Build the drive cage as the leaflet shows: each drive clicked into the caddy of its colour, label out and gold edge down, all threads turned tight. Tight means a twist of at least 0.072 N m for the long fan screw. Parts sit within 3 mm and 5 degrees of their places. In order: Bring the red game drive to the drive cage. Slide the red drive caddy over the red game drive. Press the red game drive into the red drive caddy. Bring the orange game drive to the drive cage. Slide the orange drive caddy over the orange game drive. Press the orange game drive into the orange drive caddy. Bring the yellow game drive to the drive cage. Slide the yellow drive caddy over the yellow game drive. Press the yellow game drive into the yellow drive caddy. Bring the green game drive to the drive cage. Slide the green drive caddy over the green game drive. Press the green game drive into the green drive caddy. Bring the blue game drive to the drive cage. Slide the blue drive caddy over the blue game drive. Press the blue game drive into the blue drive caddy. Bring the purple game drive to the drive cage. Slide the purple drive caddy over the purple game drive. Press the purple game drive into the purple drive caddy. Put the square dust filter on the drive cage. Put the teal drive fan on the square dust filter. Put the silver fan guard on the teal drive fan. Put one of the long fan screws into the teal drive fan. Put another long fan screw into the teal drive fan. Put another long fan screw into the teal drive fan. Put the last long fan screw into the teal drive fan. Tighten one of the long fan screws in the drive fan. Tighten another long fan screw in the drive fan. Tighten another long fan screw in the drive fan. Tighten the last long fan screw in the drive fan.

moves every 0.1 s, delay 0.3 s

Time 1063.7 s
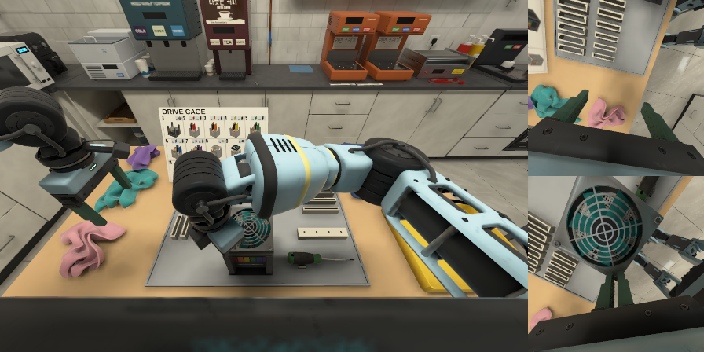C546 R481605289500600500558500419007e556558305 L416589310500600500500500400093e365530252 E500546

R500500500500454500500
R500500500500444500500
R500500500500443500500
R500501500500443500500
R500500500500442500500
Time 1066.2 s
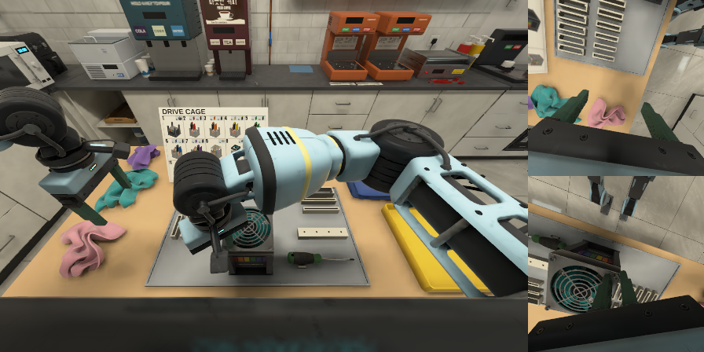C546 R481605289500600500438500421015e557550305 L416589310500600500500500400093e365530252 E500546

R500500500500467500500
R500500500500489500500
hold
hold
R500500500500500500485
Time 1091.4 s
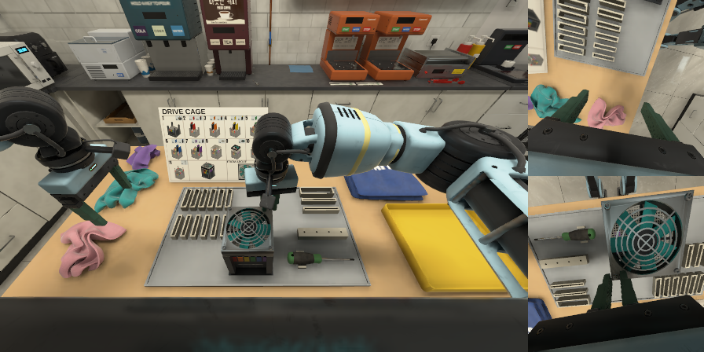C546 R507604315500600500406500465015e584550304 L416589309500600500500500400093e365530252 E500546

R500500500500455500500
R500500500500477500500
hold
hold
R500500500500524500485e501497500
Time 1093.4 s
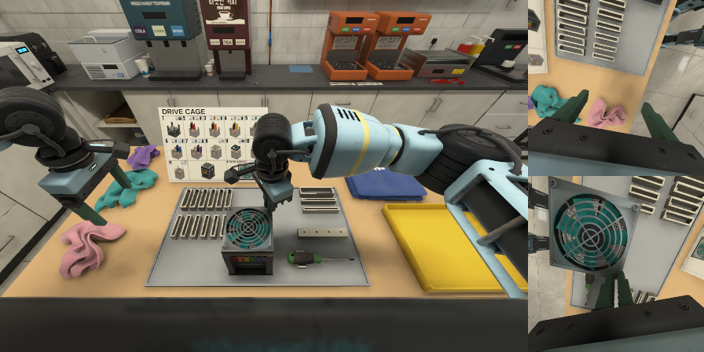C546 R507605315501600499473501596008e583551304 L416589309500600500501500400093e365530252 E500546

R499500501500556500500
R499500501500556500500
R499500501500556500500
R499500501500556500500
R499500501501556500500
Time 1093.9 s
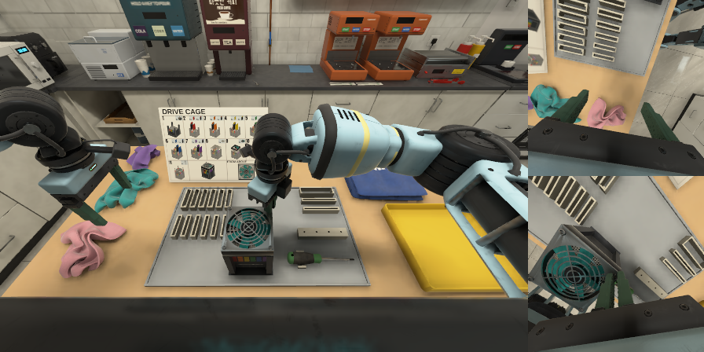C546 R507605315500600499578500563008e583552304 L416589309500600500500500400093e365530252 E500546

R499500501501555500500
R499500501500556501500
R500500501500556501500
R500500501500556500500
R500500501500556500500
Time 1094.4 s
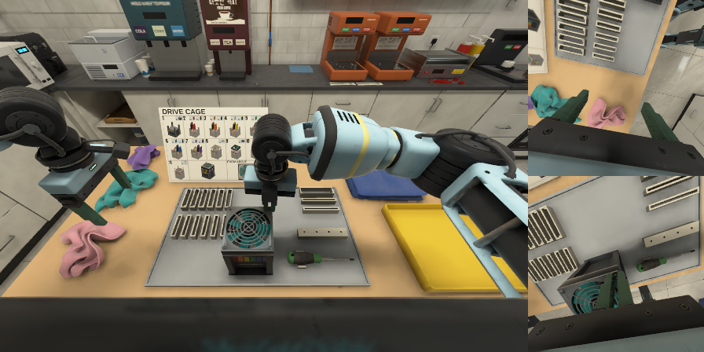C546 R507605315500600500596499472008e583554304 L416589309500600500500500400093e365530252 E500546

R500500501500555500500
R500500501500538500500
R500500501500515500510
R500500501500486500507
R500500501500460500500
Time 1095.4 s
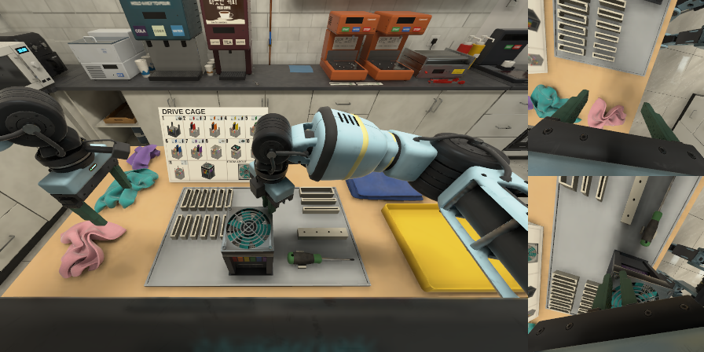C546 R507605315500600500572500430015e583554304 L416589309500600500500500400093e365530252 E500546

R500500500500444500500
R500500500500444500500
R500500500501445500500
R501500500501445500500
R501500500500444499500
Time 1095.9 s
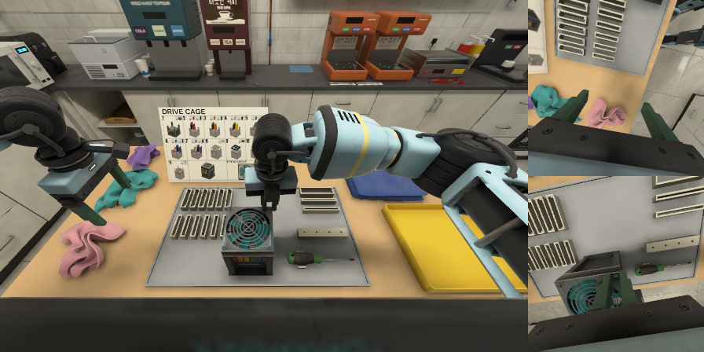C546 R507605315500600500596500529015e583553304 L416589309500600500500500400093e365530252 E500546

R500501500500444499500
R499501500500444500500e500495500
R500500500500444500500
R500499500500445500500
R500500500500445500500
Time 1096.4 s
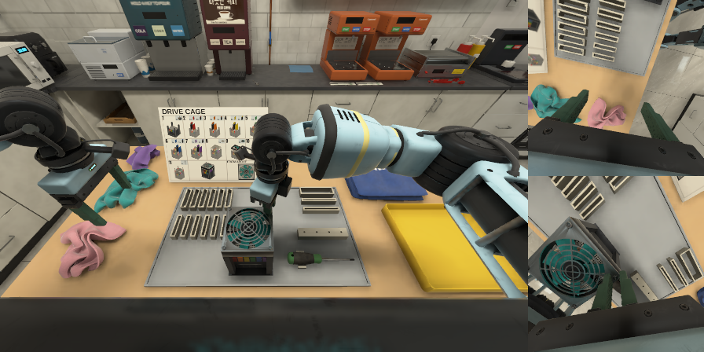C546 R507605315500600500510500600015e583551304 L416589309500600500500500400093e365530252 E500546

R500500500500445500500
R500500500500444500500
R500500500500444500500
R500500500501444500500
R500501500501444500500
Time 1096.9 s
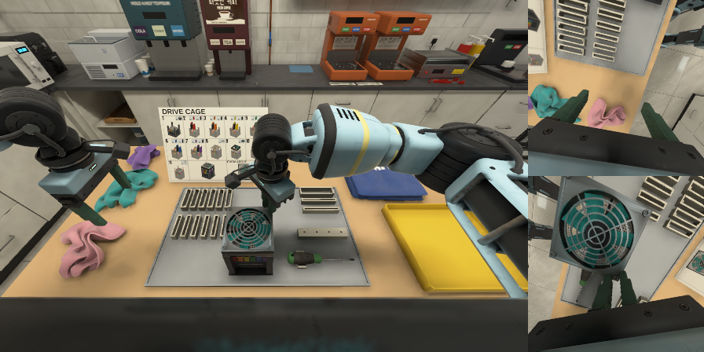C546 R507605315500600500418500557015e583550304 L416589309500600500500500400093e365530252 E500546

R500501500500445500500
R500500500500445500500e500495500
R500500500500444500500
R500500500501444499500
R500500500501445499500
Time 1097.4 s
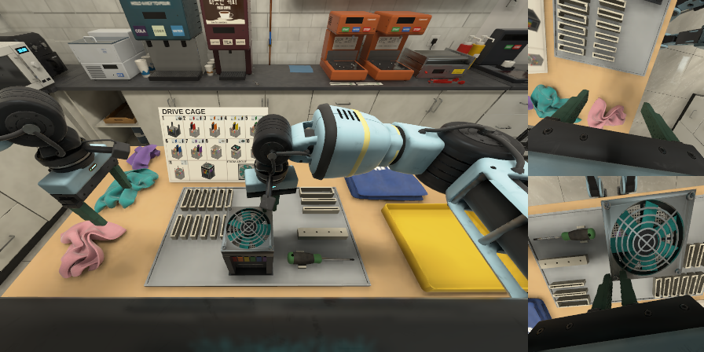C546 R507605315500600500406500465015e584549304 L416589309500600500500500400093e365530252 E500546

R500500500500455500500
R500500500500477500500
hold
hold
hold
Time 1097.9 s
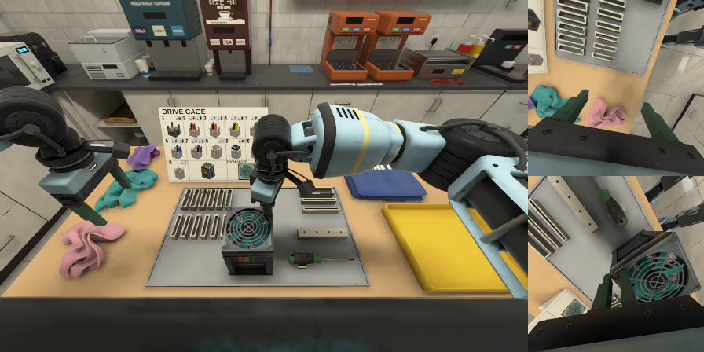C546 R507605315500600500473500404015e584549304 L416589309500600500500500400093e365530252 E500546

R500500500500500500485
hold
hold
hold
R500500500500511500500
R500501500500533500500
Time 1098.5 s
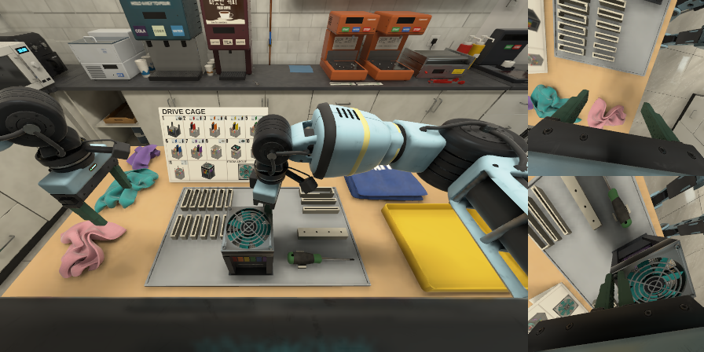C546 R507605315500600500474500403008e584549304 L416589309500600500500500400093e365530252 E500546

R500501500499550500500
R500501500499555500500
R500501500500555501500
R500501500500555501500
R500501500499556500500
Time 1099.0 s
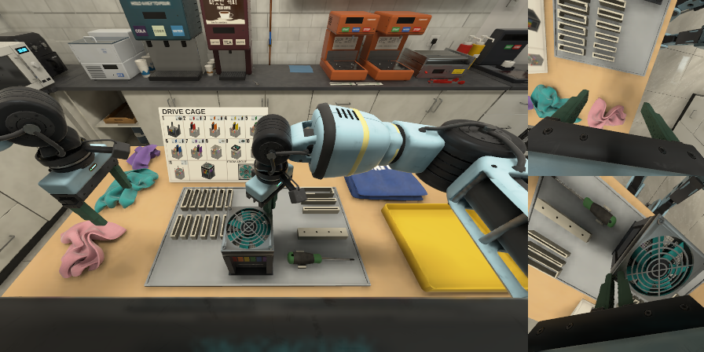C546 R507605315500600500420500439008e583550304 L416589309500600500500500400093e365530252 E500546

R500501500499556500500
R500501500500556500500e500499500
R499501500500556501500
R499501500500556501500
R499501500500555500500
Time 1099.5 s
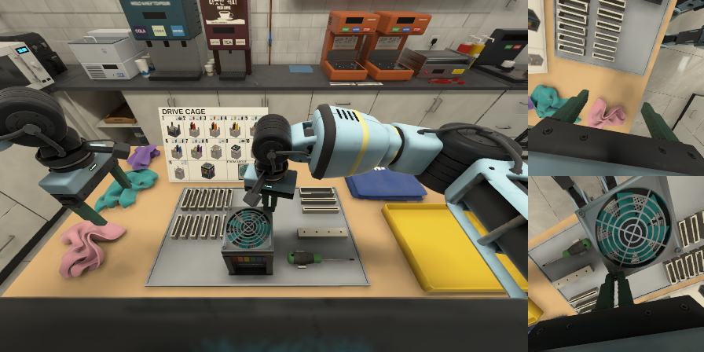C546 R507605315501600500409501540008e583550304 L416589309500600500500500400093e365530252 E500546

R499501500500555500500
R499501500500556501500
R499501500500556501500
R499501500500556501500
R499501501500555500500
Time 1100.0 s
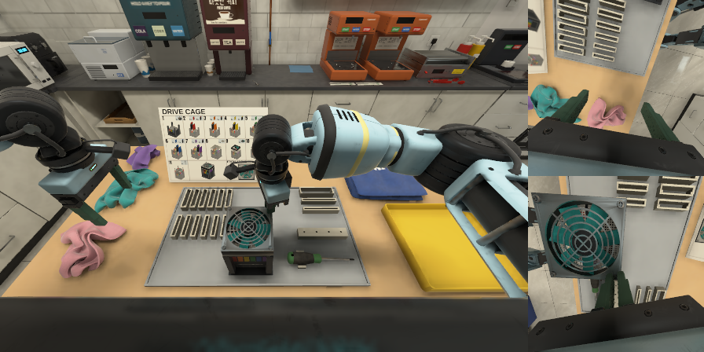C546 R507605315500600500491500600008e584551304 L416589310500600500500500400093e365530252 E500546

R499501501500556500500
R499501501500556501500
R500501501500556501500
R500501500499556500500e500500500
R500501500499556500500
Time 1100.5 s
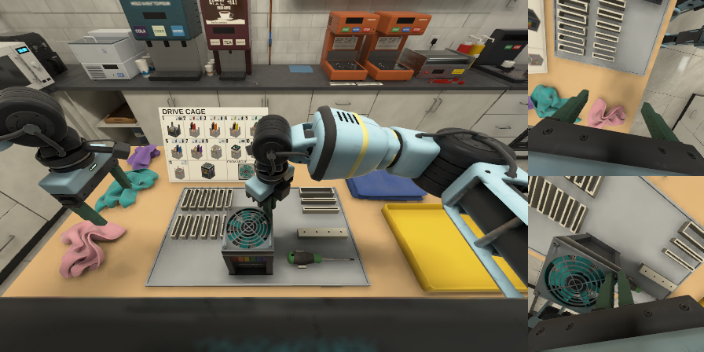C546 R507605315500600500583500556008e584553304 L416589310500600500500500400093e365530252 E500546

R500501500500556500500
R500501500500556500500
R499501500500556500500
R499501500500556500500
R499501500500556501500
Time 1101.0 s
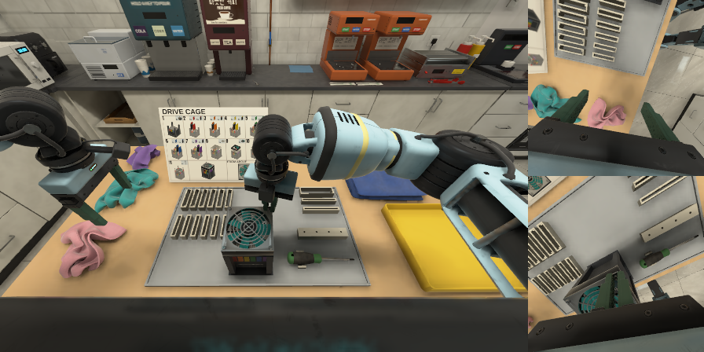C546 R507605315500600500584500445008e583554304 L416589310500600500500500400093e365530252 E500546

R499501500500551501500
R499501500500530500500
hold
hold
R499501500500500501510
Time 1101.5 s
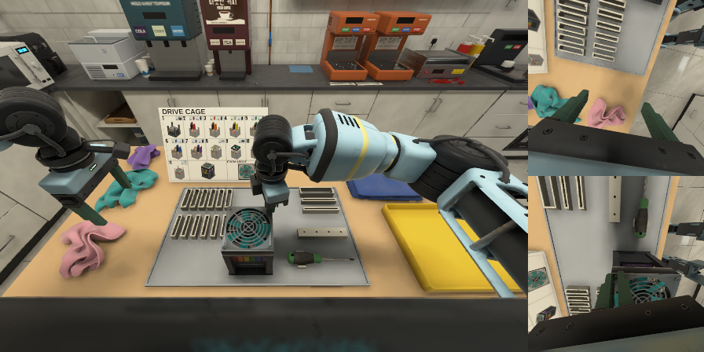C546 R507605315500600500520500402008e583556304 L416589310500600500500500400093e365530252 E500546

R499501500500500501509
R499501500500500500500
R500501500
hold
R500496500
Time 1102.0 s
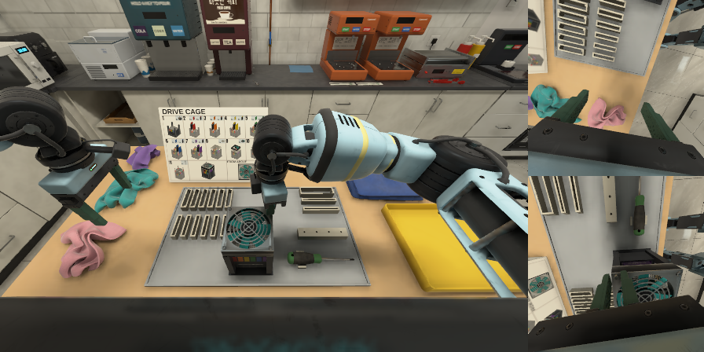C546 R507605315500600500518500402017e583556304 L416589310500600500500500400093e365530252 E500546

R500488500
R506477499
R514470498
R526471496
R537476495500500500540e536478490
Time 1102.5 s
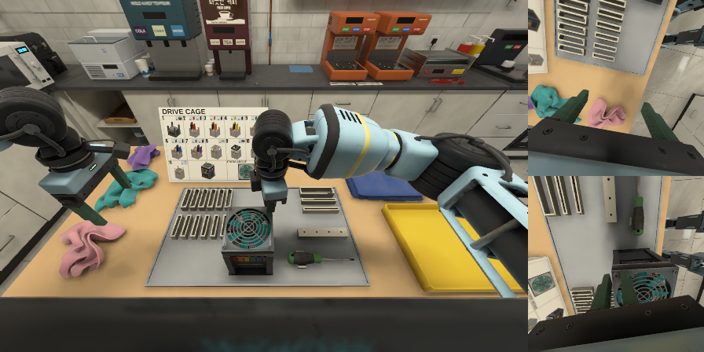C546 R508600315500600500518500402017e584554304 L416589309500600500500500400093e365530252 E500546

R544479494500500500540e542476486
R546480494500500500540e542483482
R542482494499499500528e538490481
R538483495e533484480
R529489496e526484483
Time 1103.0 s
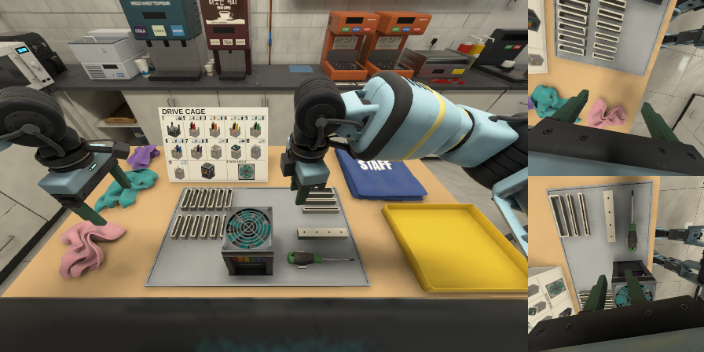C546 R528586312500600501518501402047e603543298 L416589309500600500500500400093e365530252 E500546

R519492497e516491488
R509496499
R503499500
hold
R500500500
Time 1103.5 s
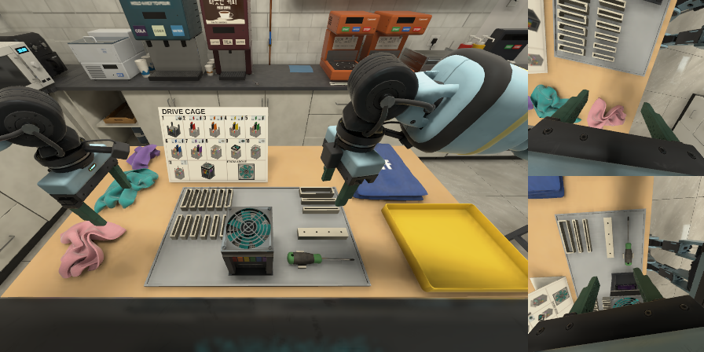C546 R542580311500600500519500402060e615538290 L416589310500600500500500400093e365530252 E500546

hold
hold
hold
hold
hold
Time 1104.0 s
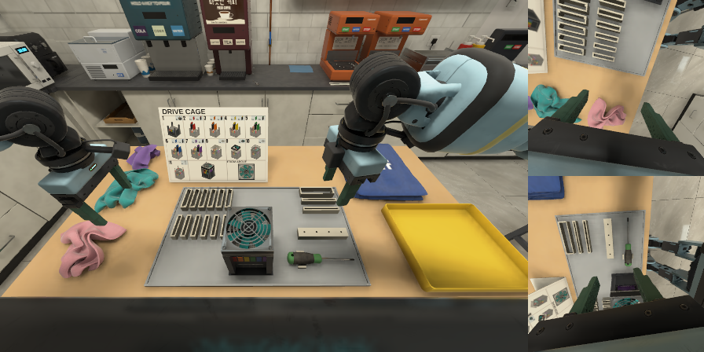C546 R542580311500600500519500402060e615538290 L416589309500600500500500400093e365530252 E500546

hold
hold
hold
hold
hold
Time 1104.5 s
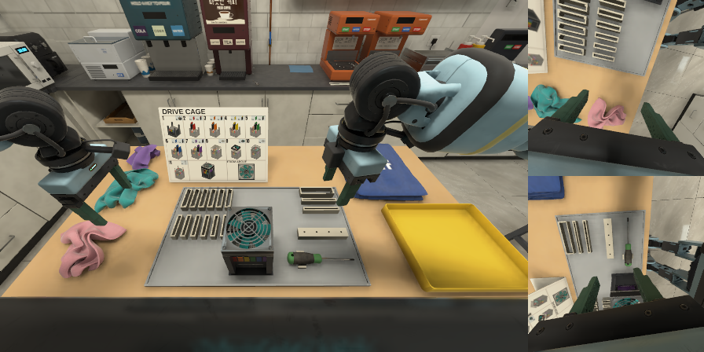C546 R542580311500600500519500402060e615538290 L416589309500600500500500400093e365530252 E500546

done
